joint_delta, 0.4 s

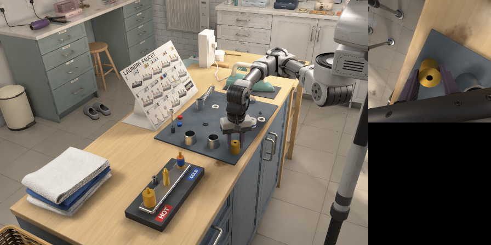R joints 48 86 -94 140 -96 91 -38, 529 116 43, 0 0 -100, 77 64 0, 37. Torso joints 676. Base. Camera 106 1108 838, 46 -70 -54, -85 -52 -5

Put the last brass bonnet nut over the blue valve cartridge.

R495512541499539517498490 T499 B500500500
